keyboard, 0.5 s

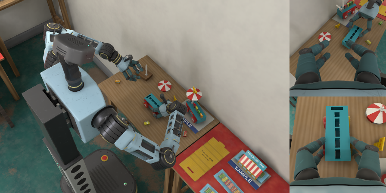R 61 1536 1014, -40 76 51, 79 1 61, 49, tips 19 -33 130, 19 32 131, -19 42 131, -19 -43 131. L -60 1408 1160, 74 64 -21, -27 0 -96, 40, tips 19 28 131, 19 -28 131, -19 -28 131, -19 28 131. Base. Camera 1578, -1 81 58, 100 2 0

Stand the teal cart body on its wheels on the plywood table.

R> x14 thumb 0 -19 6 index 2 30 15 middle 1 37 17 ring 1 -37 17
